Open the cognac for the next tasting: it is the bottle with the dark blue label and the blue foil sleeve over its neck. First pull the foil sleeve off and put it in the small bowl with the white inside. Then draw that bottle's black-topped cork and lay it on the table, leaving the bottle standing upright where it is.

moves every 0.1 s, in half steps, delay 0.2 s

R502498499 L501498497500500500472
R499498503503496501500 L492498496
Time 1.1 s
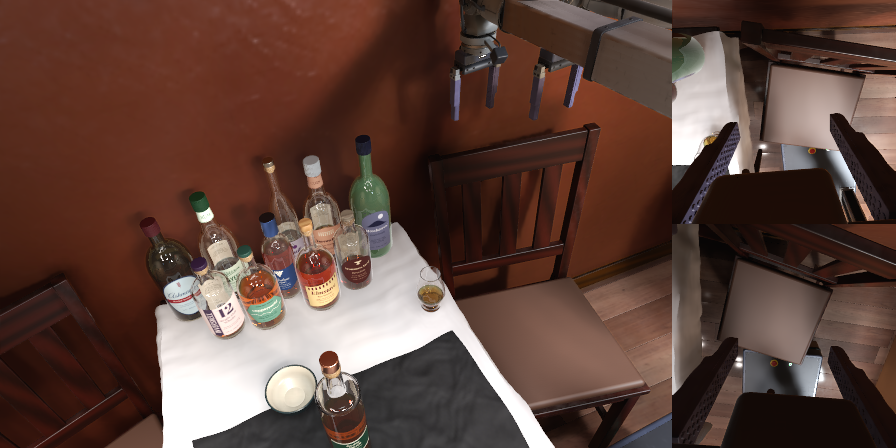C542 R596643483500600500593500537080e612580463 L556643491500600500593500538080e566580468

R494498506505488503500 L480498489503500501500
R486496510509482503500 L466498483505500503500
R481496514513476507500 L454496479508500504500
R476494516513472509500 L444496475509500503500
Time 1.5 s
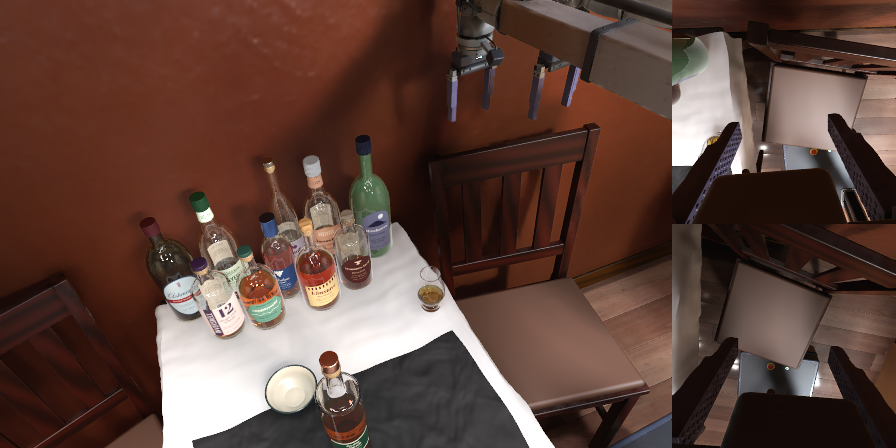C542 R595643484498600504590500544080e612580463 L552643490499600502593500538067e563580465

R469494516513468509500 L441496472509500503500
R465492515514468510500 L438496469509500503500
R462492512514468512500 L439496471509500503500
R460490506512468513500 L439494471510500505500
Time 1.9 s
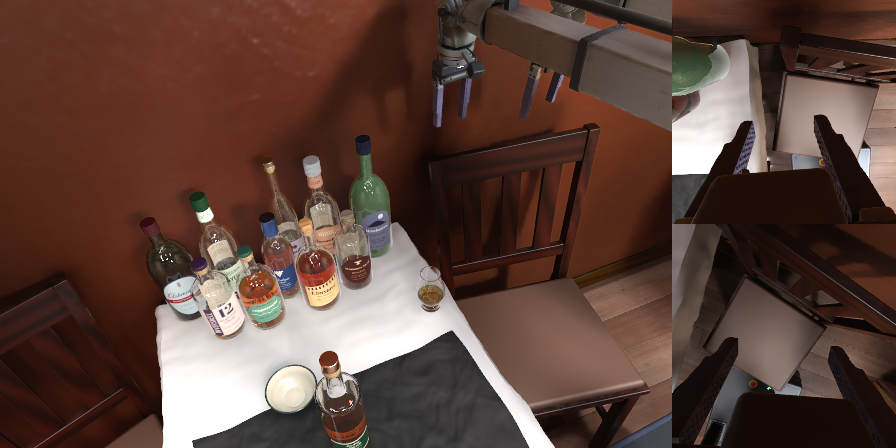C542 R588642488490599512577500564080e611580461 L539643484497600508593500537052e553580457

R459488502512468513500 L438494469510500505500
R458488498510468514500 L438494469510500505500
R455486495510466514500 L441494470510500505500
R453484489509466516500 L441492470510500505500
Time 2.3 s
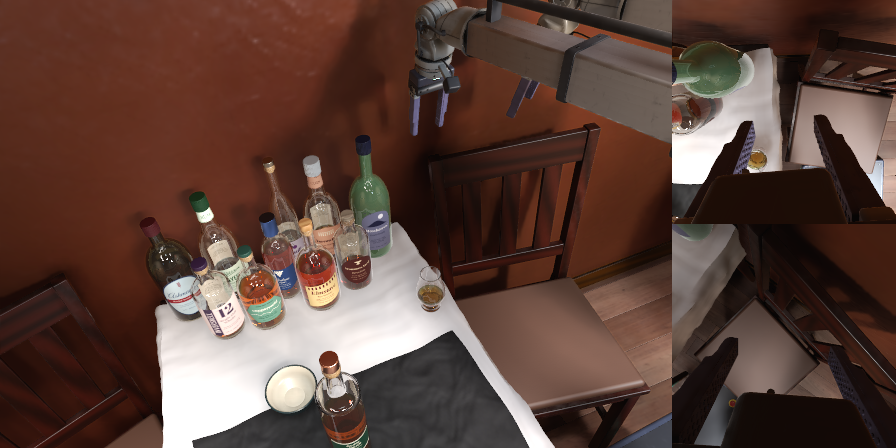C542 R579640489477596517559500581080e610580460 L525642478494599516593500537052e543580447

R453484483509468516500 L439492471510500505500
R454482479507468517500 L440490468512500505500
R452482475505468517500 L440490468512498505500
R456480472505468517500 L440490468512498505500
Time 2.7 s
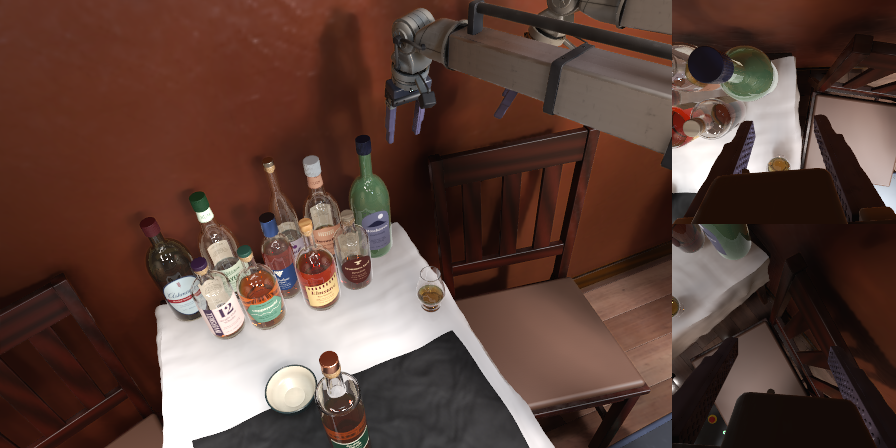C542 R570638487464592516540500591080e609580458 L514641472491597522593500537052e536580439

R456480467505466517500 L440488468512500505500
R458478461503466518500 L440488468513500507500
R459476456502468518500 L440486468513500507500
R464476452502468518500 L442486468513500507500
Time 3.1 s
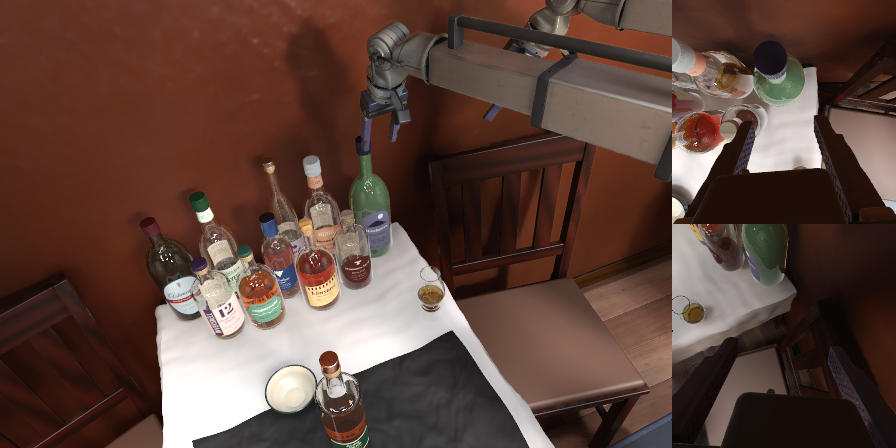C542 R558634479448585507513500599080e608580456 L498639465487594532593500538052e524580426

R468476449499466517500 L442484468513498507500
R470474444497466518500 L442484468514498506500
R472472444497468518500 L442482468514500506500
R479472439497468518500 L442482468514500506500
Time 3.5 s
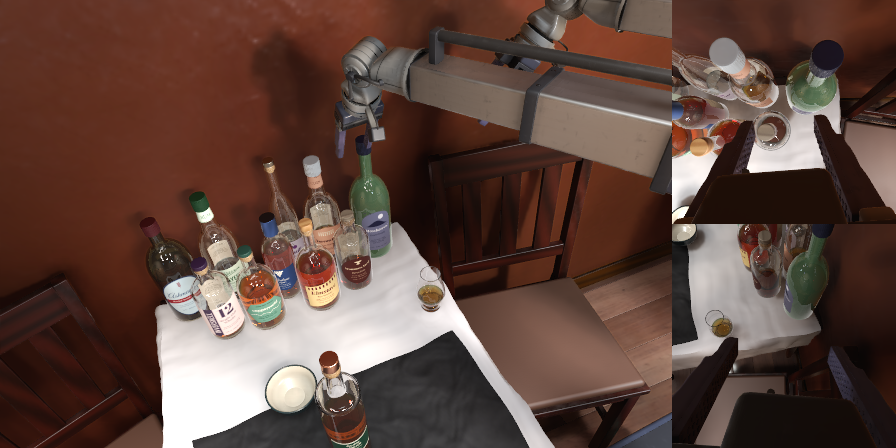C542 R550629468437578493488500599080e607580455 L485637458483590541592500539052e515580415

R482472436497468518500 L444480467514498506500
R488470435495466516500 L444480467513498507500
R492470433493466517500 L444480467513500507500
R498468434492468515500 L444478467514500506500
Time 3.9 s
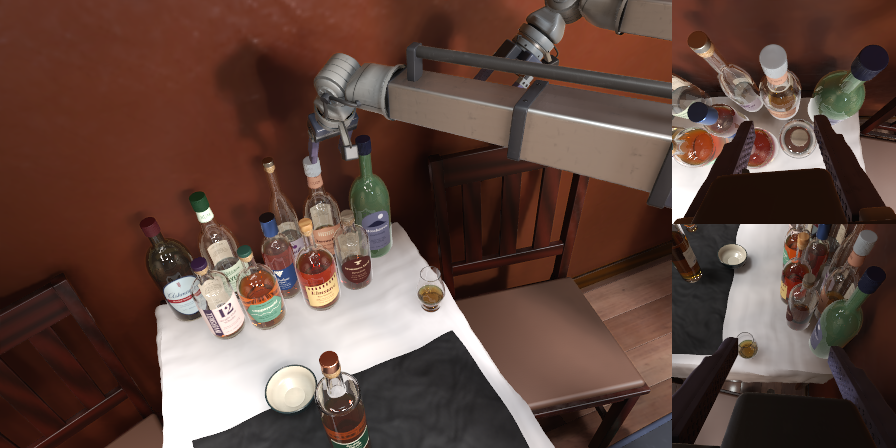C542 R546624454432569474464500593080e606580452 L472633451479584550592500539052e506580405

R502468432490468516500 L446476467514498506500
R508466432490468516500 L446474467514498506500
R514466431490466514500 L445474465515498508500
R517468434489468512500 L448474466515498508500
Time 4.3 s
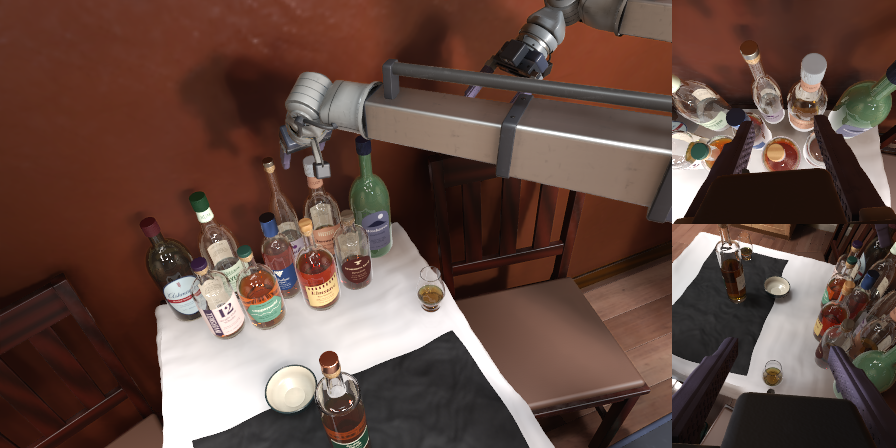C542 R546617440433559454443500582080e605580451 L460629443475577559592499539052e497580394

R521468439489468512500 L452476467513498507500
R523470447489472512500 L458478471512498505500
R524474455490476509500 L465478473510498505500
R521478466492482507500 L475482480508500504500
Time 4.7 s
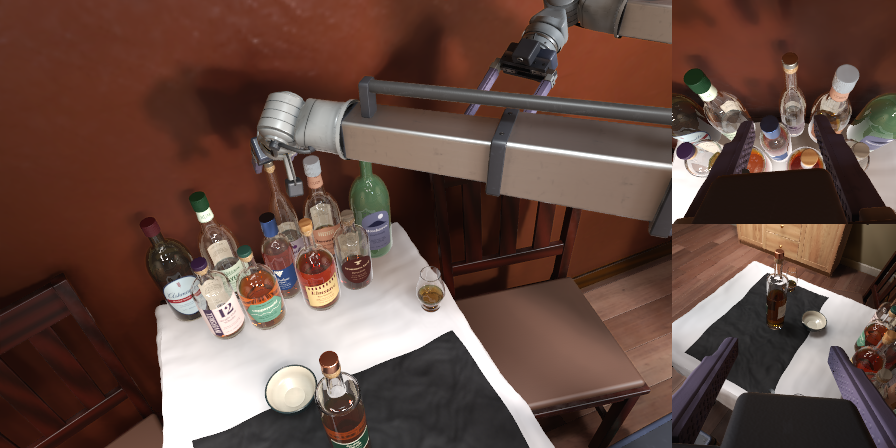C542 R550611427442549435426500567080e604580450 L448624436471570566591500541052e489580385

R516484476493488504500 L481486485505500503500
R510490486496492501500 L489490493
R507494496498496501500 L499494496501500502500
hold
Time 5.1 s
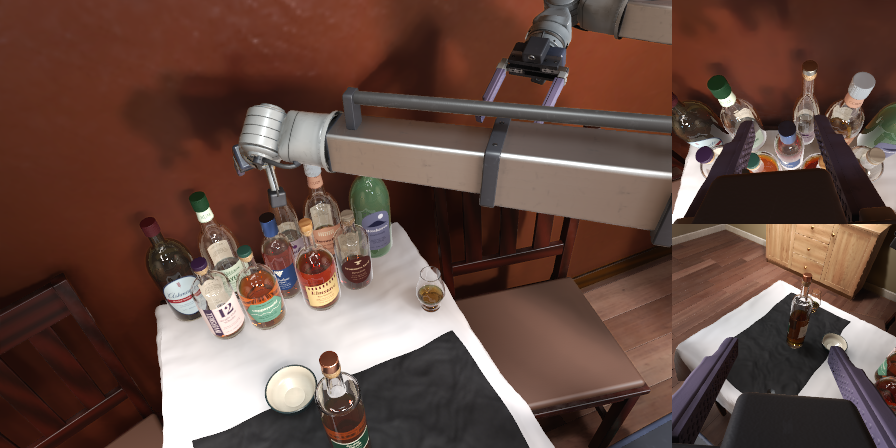C542 R553608421447544428419500559080e604580449 L443622433470566568591500541052e486580380

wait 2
R502498499
hold
R504498499 L504496501
hold
L504496501
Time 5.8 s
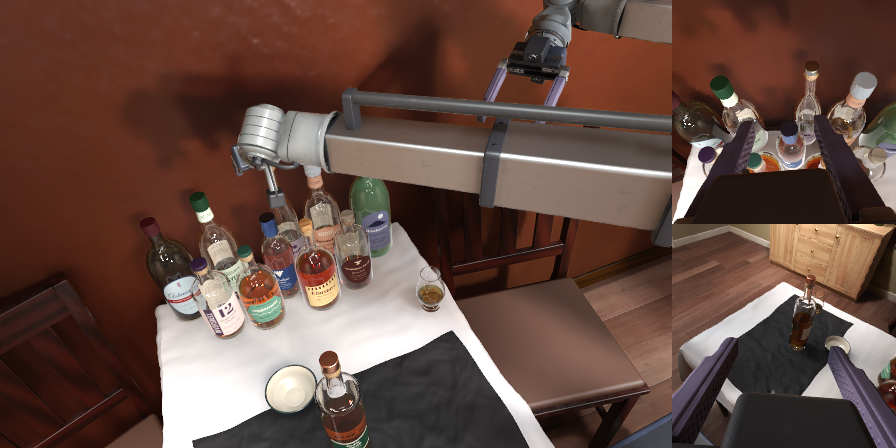C542 R553608421447544427419500559080e604580449 L443622433469566568591500541052e486580380

hold
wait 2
R504506499e502510499 L502506499e500510500
R504520499e502524499 L502518499e500524500
R503534501e500536500 L502532499e500536500
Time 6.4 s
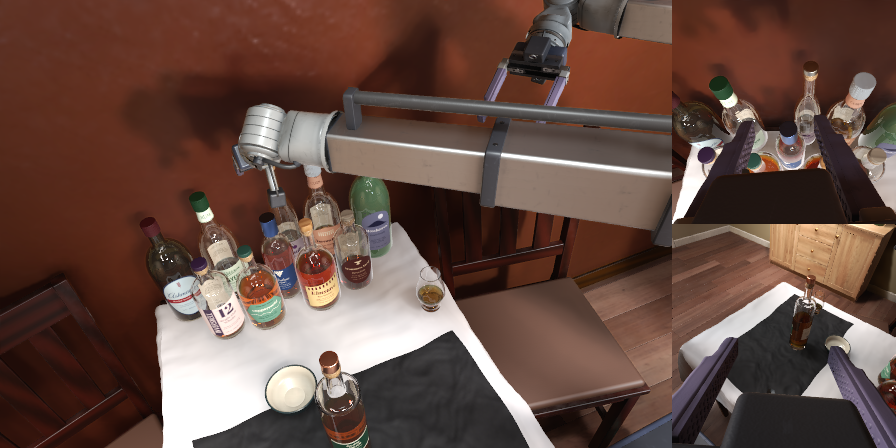C542 R553608421447544427419500559080e604581449 L444622433469566568591500541052e486581380

R503544501e500542500 L503544501e499542503
R503554501e499544496 L504554501e497544505
R504554499e499544496 L504552501502500499500e499544504
R504550499e499544498 L502548499e499544503
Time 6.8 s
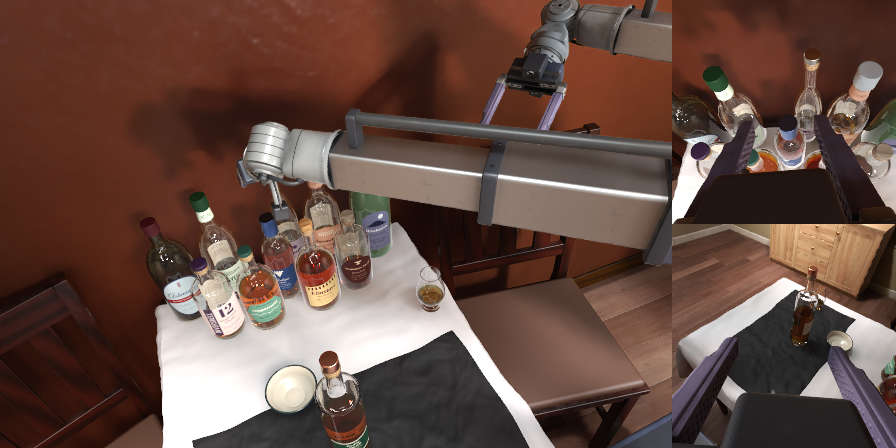C542 R553618421448545428419500559080e604589449 L444632433470567568591500541052e486589381

R502546499e500544500 L502546499e500544500
R502544499e500544500 L504546499e502544499
R503548501e500544500 L504548499e501544502
R503546501e500544500 L502546499e501544502
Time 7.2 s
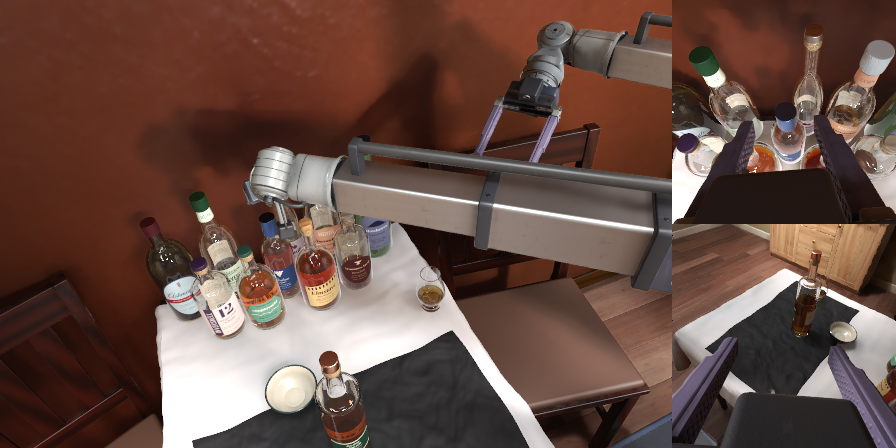C542 R553628421448545428419500559080e604599448 L444642433470567568591500541052e486599381

R502546499e500544500 L503546501e501544502
R504544499e502544499 L503544501e502544499
R504536499e503544501 L502536499e503544497
R503522501e503532503 L502522499e505532494
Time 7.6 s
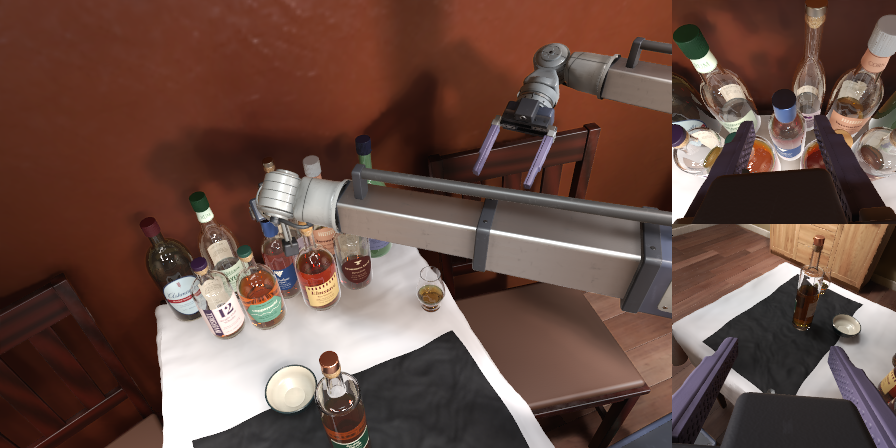C542 R553638421448545428419500559080e604609448 L444652433470567568591500541052e486609381

R503508501
hold
hold
hold
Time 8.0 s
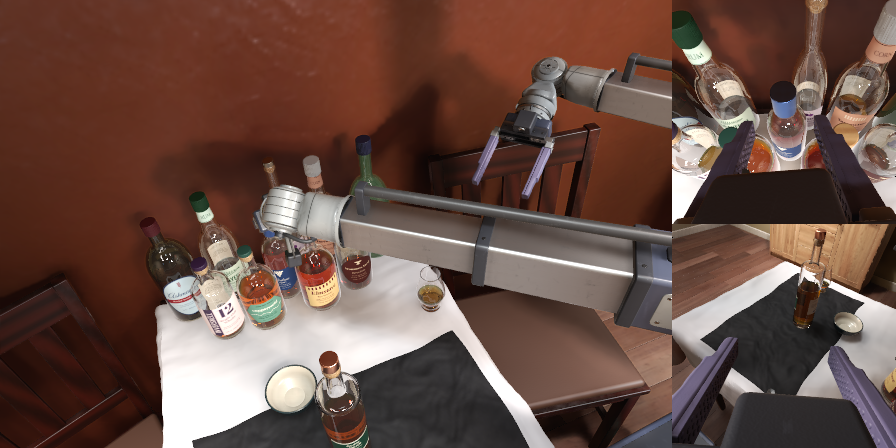C542 R553641421447544427419500559080e604613449 L444655433469566569591500541052e486613380

L503496501501500502500
L497484511508500504500
L491470524514502506500
L484458536522504510500
L482446543527506513500
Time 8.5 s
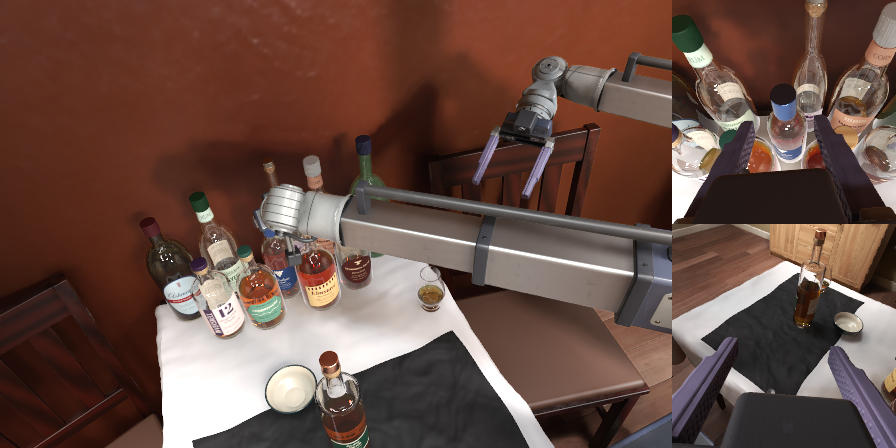C542 R553641421447544427419500559080e604613449 L443653435468563571591500541052e486613380

L483434545531506513500
L483426545534506515500
L486422542536508514500
L489420539535508512500
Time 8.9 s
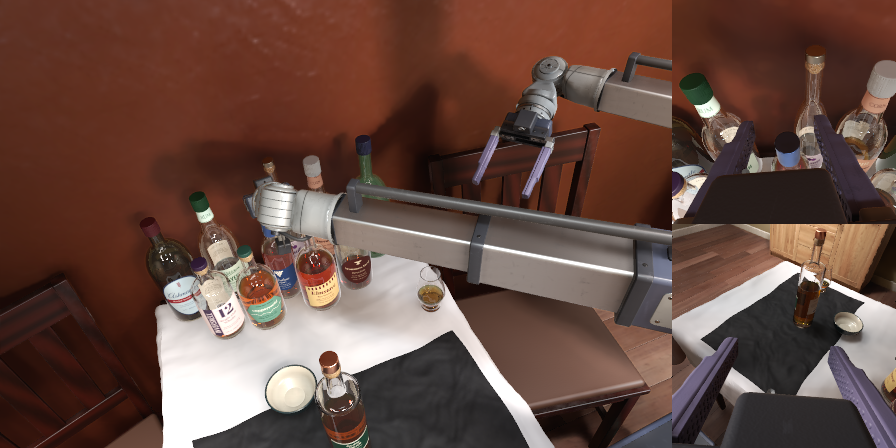C542 R553641421447544427419500559080e604613449 L439644443467548582593500537052e483613382

L491422532535506512500
L493424525533506511500
L495432518528506510500
L498442513524504509500
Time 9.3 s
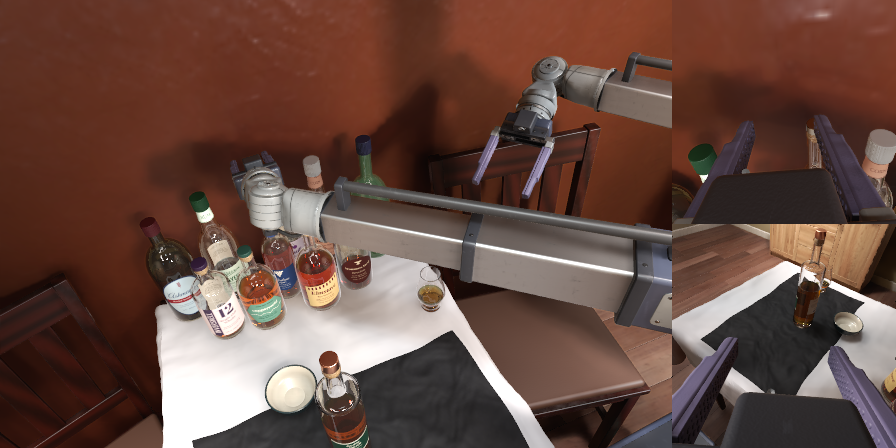C542 R553641421447544427419500559080e604613449 L436628451468522592595500532052e479613383

L500456508518504505500
L502468506514502504500
L503480503
hold
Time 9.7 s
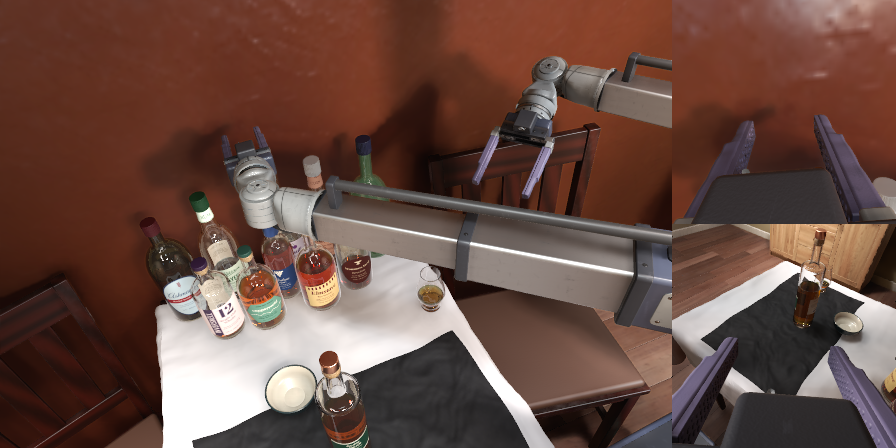C542 R553641421447544427419500559080e604613449 L435617454471504596596500529052e476613385

hold
hold
L502500499
R502506499e500510500 L502506499e497510499
R502516499e500520500 L502514499e497520499
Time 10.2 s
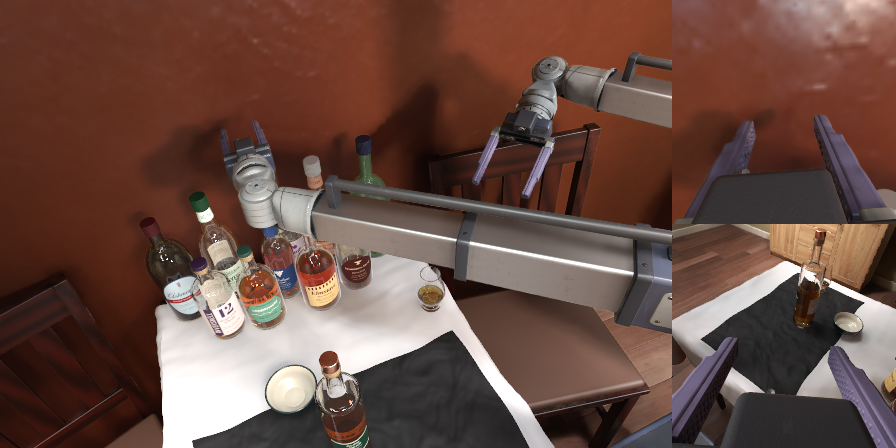C542 R553641421447544427419500559080e604613449 L435615455471501596596500529052e476613385

R502524499e500528500 L502522499e497528499
R504530501e502534499 L502530499e498534501
R504540501e500540500 L504538501e500540500
R502548499e499544498 L504546501e500544500
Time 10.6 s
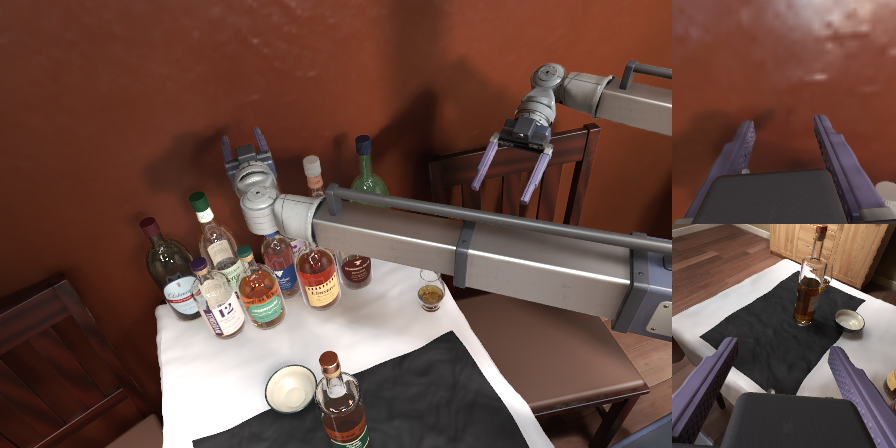C542 R553647421447544427419500559080e604619449 L435620455471501596596500529052e476619385

R502554499e497544497 L503554501e498544501
R502552499e499544498 L502550499e497544499
R502548499e499544498 L504546499e497544499
R503546501e500544500 L504544499e499544498
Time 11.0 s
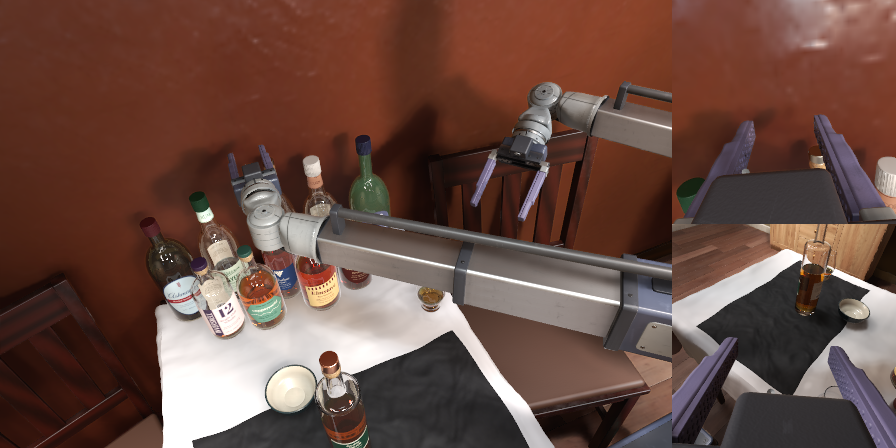C542 R553658421448545428419500559080e604629448 L435631455471503596596500529052e476629385

R504548501e500544500 L502546499e498544501
R504546499e500544500 L502546499e498544501
R502546499e499544498 L503546501e498544501
R502546499e500544500 L503546501e498544501
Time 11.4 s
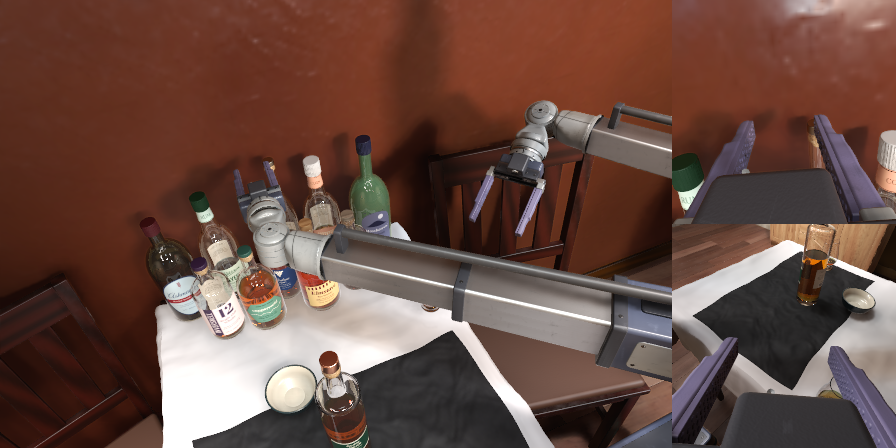C542 R553666421448546428419500559080e604636448 L435640455471503596596500529052e476636385

R503548501e500544500 L503544501e498544501
R503548501e500544500 L504544499e499544498
R502546499e500544500 L504546499e499544498
R502546499e500544500 L502546499e497544499
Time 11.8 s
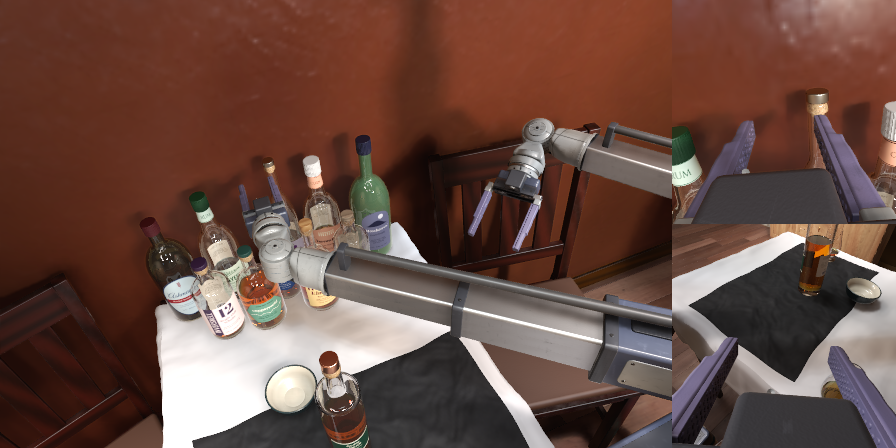C542 R553678421448546428419500559080e604649448 L435651455471503596596500529052e476649385

R502546499e500544500 L502544499e498544501
R502548499e500544500 L502546499e498544501
R504546499e500544500 L504544501e498544501
R503546501e500544500 L503544501e498544501
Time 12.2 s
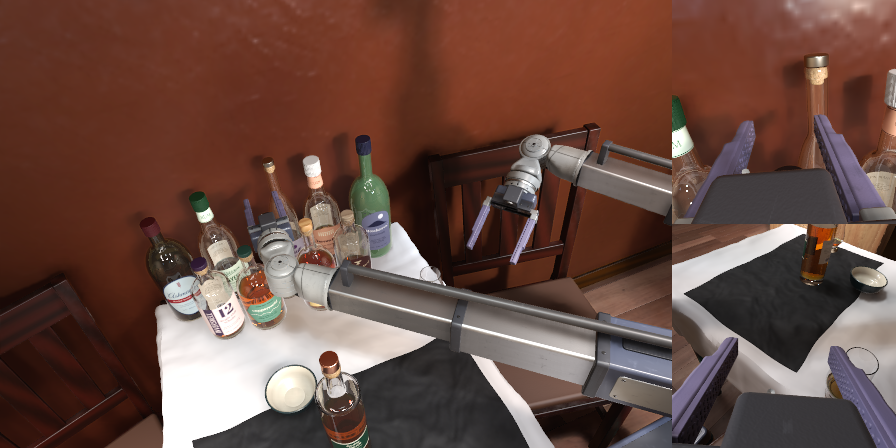C542 R553686421448545428419500559080e604656448 L435660455471503596596500529052e476656385

R503546501e500544500 L503544501e498544501
R502546499e500544500 L502546499e497544499
R502546499e502544499 L504544499e499544498
R502546499e500544500 L502544499e497544499
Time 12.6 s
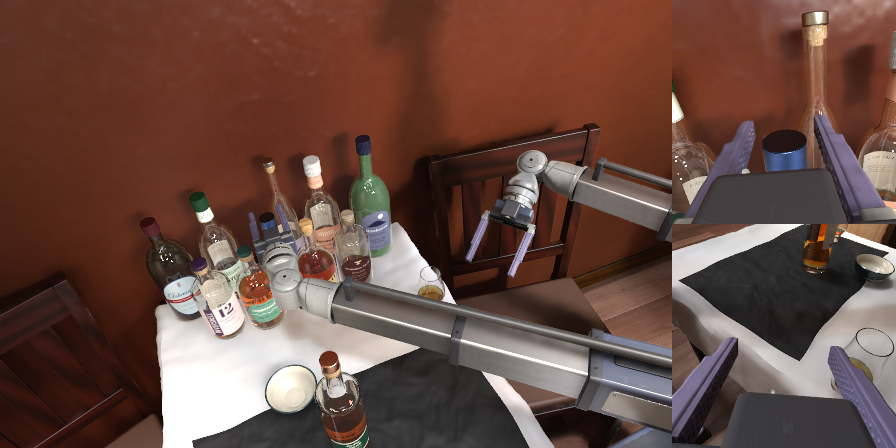C542 R553697421448545428419500559080e604669448 L435671455471503596596500529052e476669385

R503544501e500544500 L502542499e498544501
R503538501e503544501 L502538499e498544501
R502530499e503540501 L502528499e500540500
R502520499e502524499 L503518501e498524501
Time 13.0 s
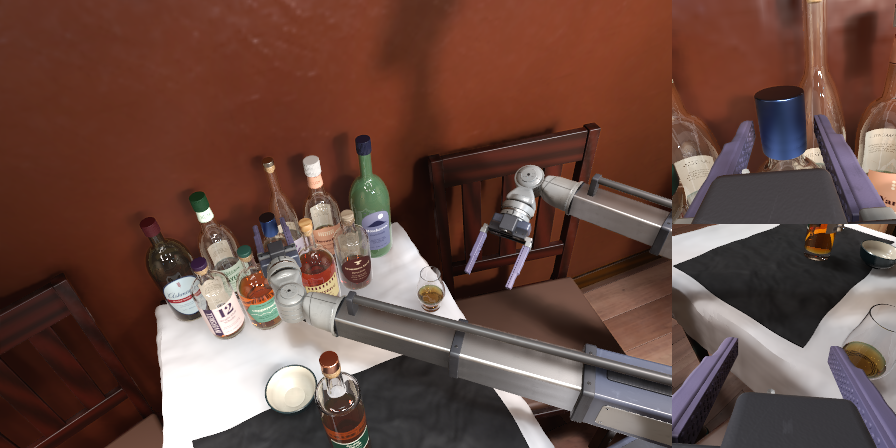C542 R553707421448544427419500559080e604679449 L435680455471502596596500529052e476679385

R502508499e502512499 L503508501e498512501
hold
L504496499
hold
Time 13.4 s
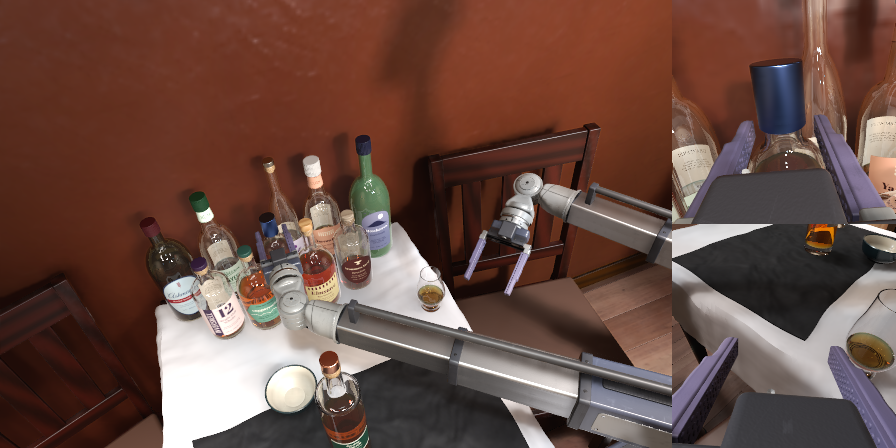C542 R553710421447544427419500559080e604682449 L435683455471501596596500529052e476682385

L502496499
hold
L502496499
L503494497502502499500
L503492497503502501460
L501494497501502502460
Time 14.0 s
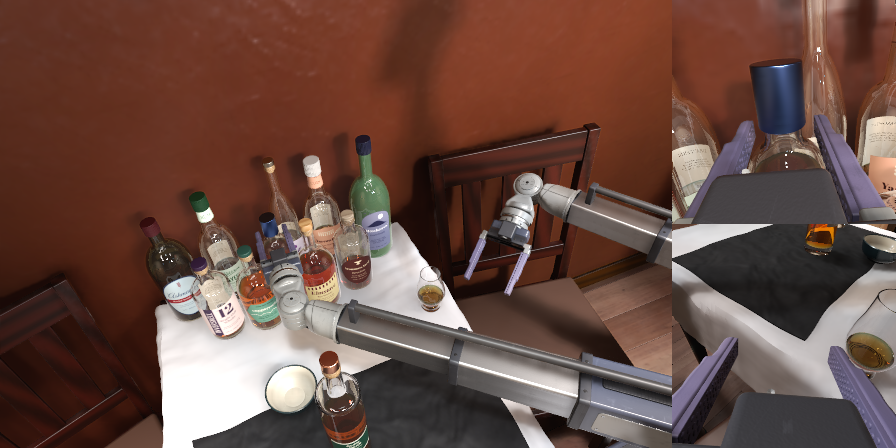C542 R553710421447544427419500559080e604682449 L435683455471501596596500529052e476682384

L502496499500500500460
hold
L503496501500500500460
L502496499500500500461
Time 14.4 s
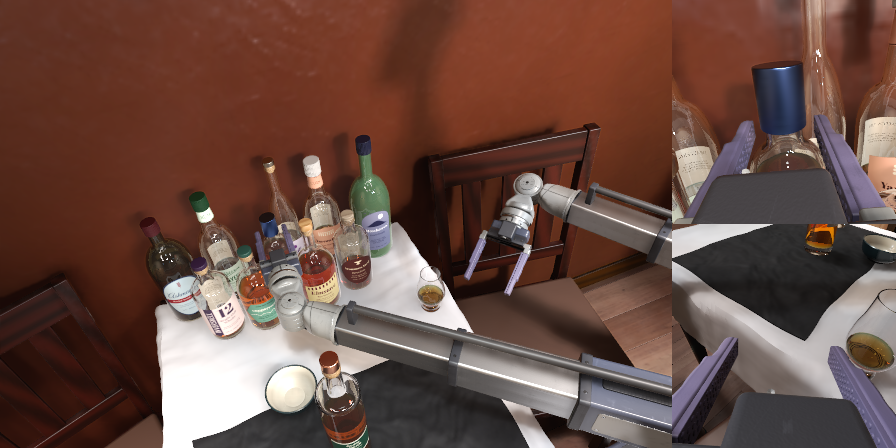C542 R553710421447544427419500559080e604682449 L435683454472500596596500528048e475682384

hold
hold
hold
hold
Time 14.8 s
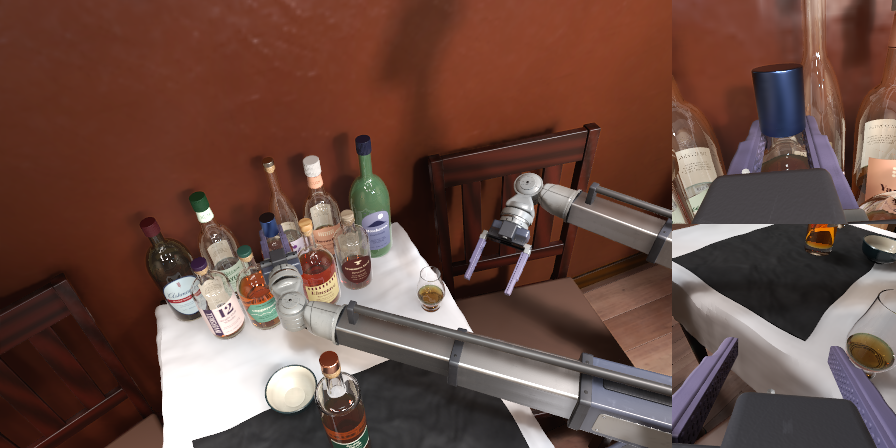C542 R553710421447544427419500559080e604682449 L435682454472500596596500528031e475682384

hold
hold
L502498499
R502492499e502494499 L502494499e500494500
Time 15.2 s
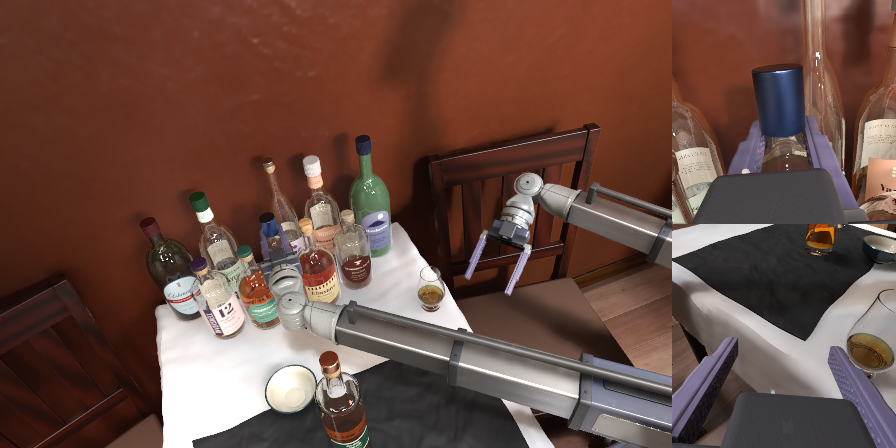C542 R553710421447544427419500559080e604682449 L435682454472500596596500528031e475682384

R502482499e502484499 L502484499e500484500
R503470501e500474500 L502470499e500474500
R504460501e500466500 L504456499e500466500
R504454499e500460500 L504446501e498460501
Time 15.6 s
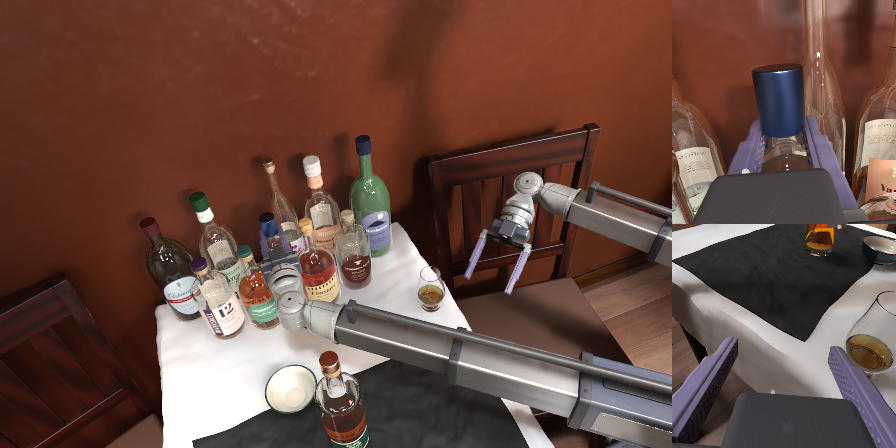C542 R553708421447544427419500559080e604679449 L435681454472501596596500528031e476679384

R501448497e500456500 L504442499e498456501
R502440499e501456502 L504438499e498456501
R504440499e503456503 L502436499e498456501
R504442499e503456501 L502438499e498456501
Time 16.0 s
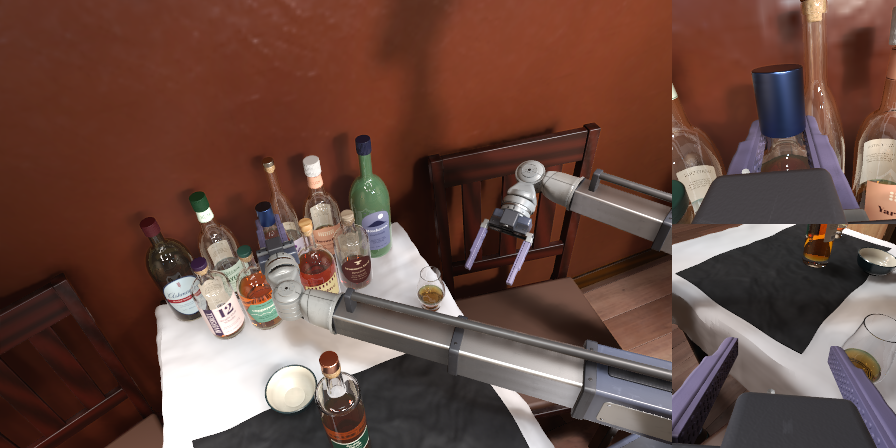C542 R553698421447543427419500559080e604670449 L435672454472500596596500528032e476670384

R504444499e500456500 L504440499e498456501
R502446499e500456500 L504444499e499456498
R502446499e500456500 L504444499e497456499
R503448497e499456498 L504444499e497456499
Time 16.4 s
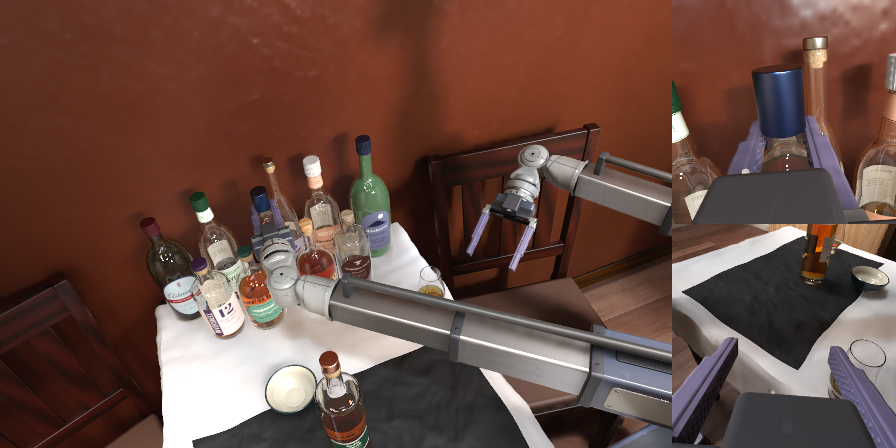C542 R553688421447542426419500559080e604660449 L435661454472499596596500528032e476660384

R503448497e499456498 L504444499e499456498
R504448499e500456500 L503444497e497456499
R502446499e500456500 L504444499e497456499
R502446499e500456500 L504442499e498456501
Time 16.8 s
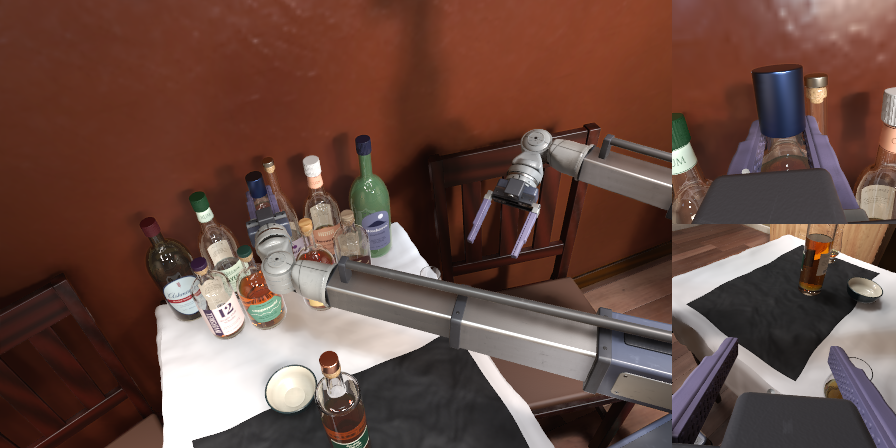C542 R553679421447542427419500559080e604652449 L435652454472499596596500528032e476652384

R504446499e500456500 L504442499e498456501
R504446499e500456500 L504438499e497456499
R504446499e500456500 L504440499e497456499
R504448499e500456500 L504444499e498456501
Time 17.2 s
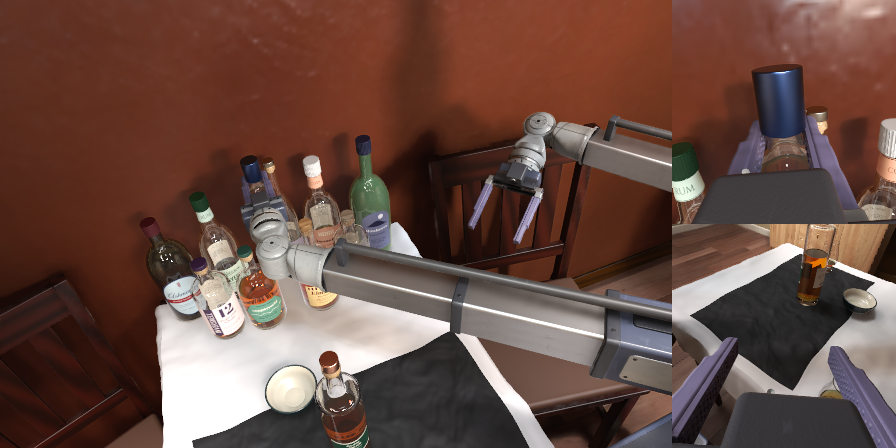C542 R553668421447542427419500559080e604640449 L435641454472499596596500528031e476640384

R504448499e500456500 L504444499e497456499
R504448499e500456500 L504444499e497456499
R504446499e500456500 L504442499e497456499
R503446497e500456500 L503442497e497456499
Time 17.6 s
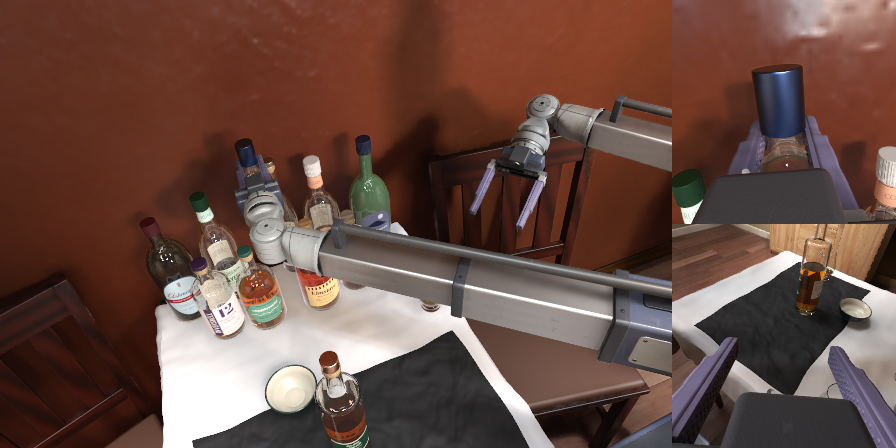C542 R553659421447542427419500559080e604632449 L435632454472499596596500528031e476632384

R501446497e500456500 L503440497e497456499
R502448499e498456501 L504444499e498456501
R504452499e499456498 L504448499e498456501
R504462499e499458496 L504458499498500501500e498458501
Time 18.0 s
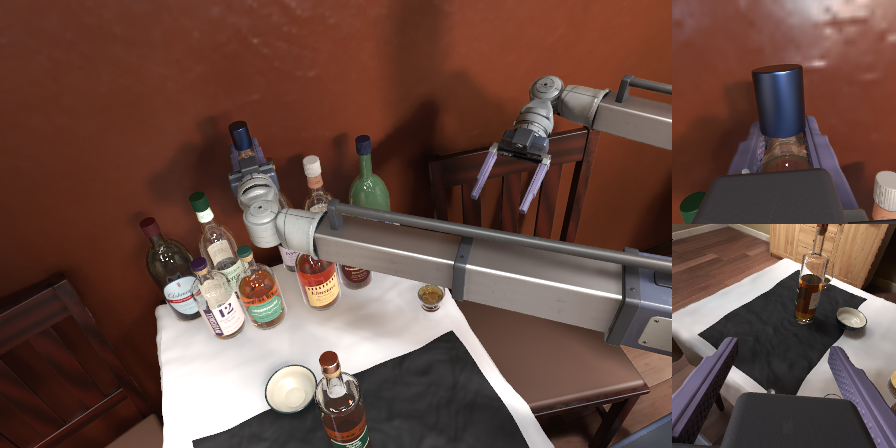C542 R553648421447542427419500559080e604619449 L435620454472498596596500528031e476619384

R504472499e499472498 L504468499e498472501
R504484499e500486500 L504478499e498486501
hold
hold
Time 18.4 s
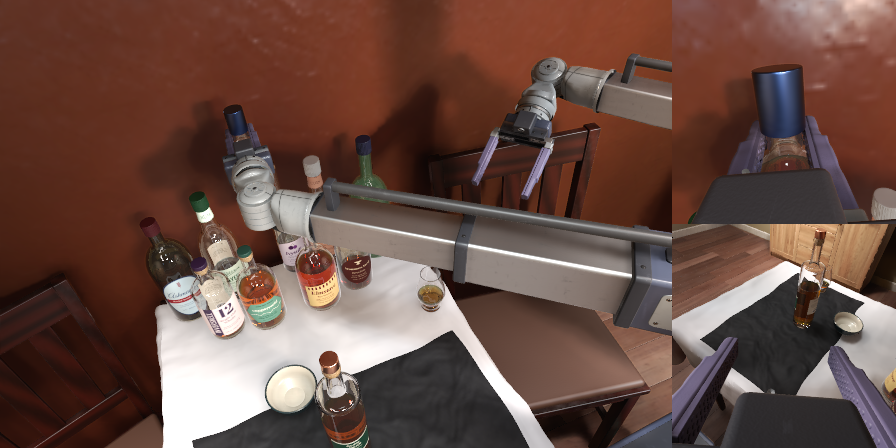C542 R553641421447544427419500559080e604613449 L435614454472500596596500528031e476613384

L515494481500502500500
L532492461500506500500
L557492453500510500500
L579490457501516502500
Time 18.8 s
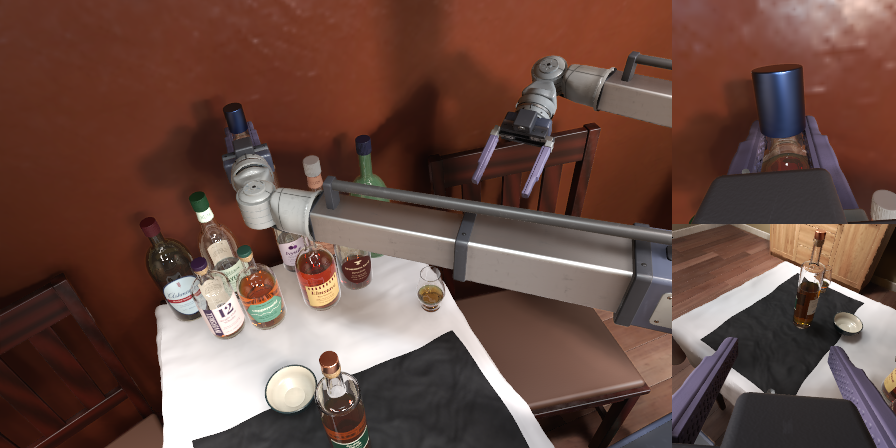C542 R553641421447544427419500559080e604613449 L436614452473500596596500527031e477613380

L597490462501522502500
L604492466500524500500
L610492470500526500500
L609490473501526502500
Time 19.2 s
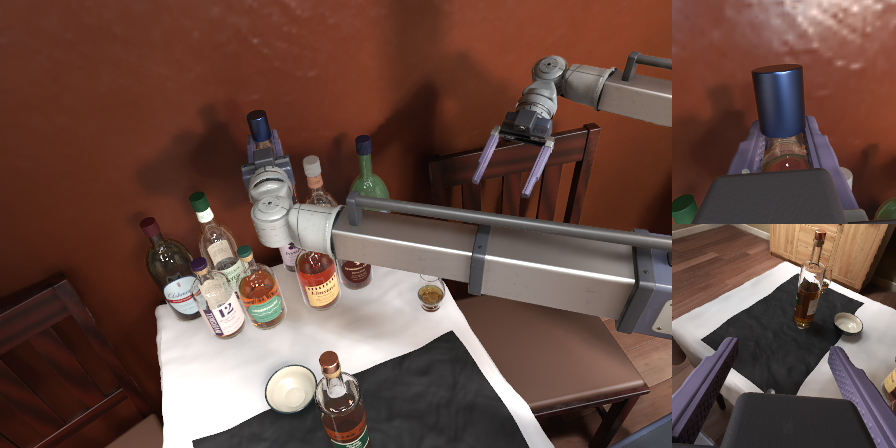C542 R553641421447544427419500559080e604613449 L453614443486500599599500514031e488613371

L609490473501526502500
L611492468501526502500
L608492464501524502500
L605492461501524502500
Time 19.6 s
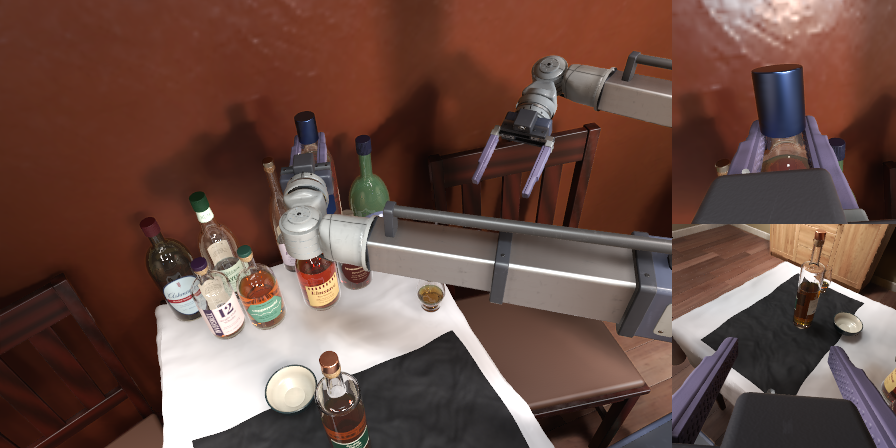C542 R553641421447544427419500559080e604613449 L476614437505500600600499495031e499613365

L606492457501524502500
L605492455501524502500
R504494499 L605492453501526502500
L602494452501526502500
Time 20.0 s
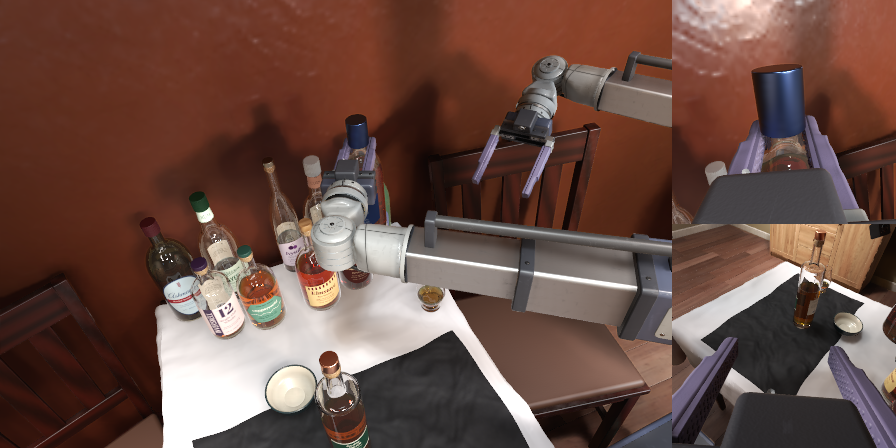C542 R553641421447544427419500559080e604613449 L499614428522500597597500478031e511613358

R502496499501500502500 L602494452501526502500
L604492451500528500500
L605492455500528500500
L606494463501526502500
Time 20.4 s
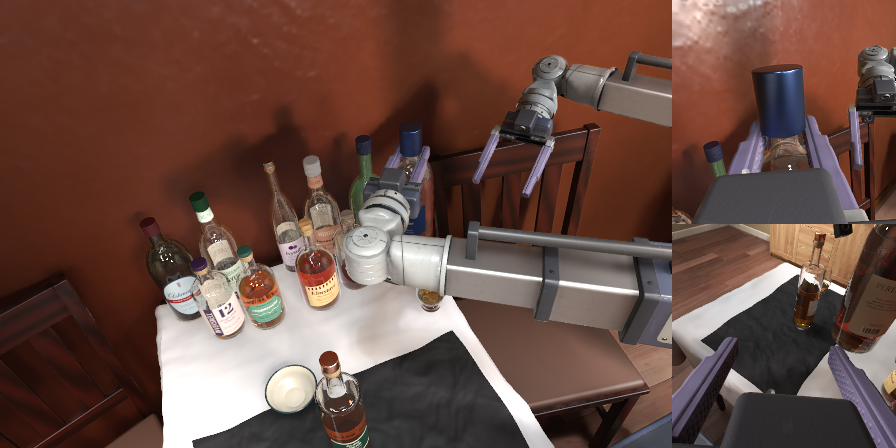C542 R553641421447543427419500559080e604613449 L521614417541500591591500459031e521613352

L605494486501522502500
L600494511501518502500
L578494536
L556496552501504502500
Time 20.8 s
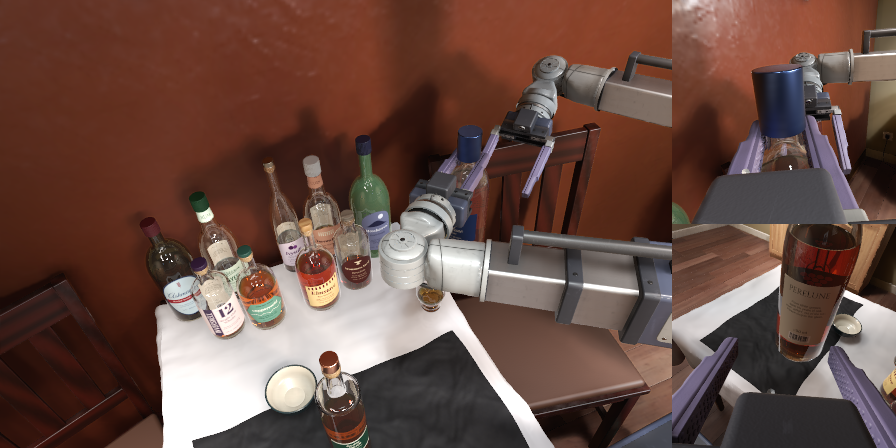C542 R553640420447543427419499559080e604613449 L543613412556500583583499444031e533613353

L539496553
L530498543
L525498532
L520496525
